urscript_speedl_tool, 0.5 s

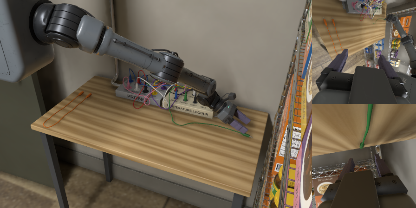R 382 788 1045, 80 50 -34, 39 1 92, 64. L -492 472 1290, 68 68 -26, 48 -69 -55, 94. Base. Camera 844, 0 54 84, 100 0 0

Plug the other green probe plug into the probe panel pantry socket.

speedl(in_tool([0.022, -0.001, 0.024, -0.01, 0.00, 0.01]), a=5) # right
rq_move(177) # right
speedl(in_tool([0.000, 0.000, 0.000, 0.00, 0.00, 0.00]), a=5) # left
rq_move(0) # left
set_base([0.000, 0.000, 0.000])
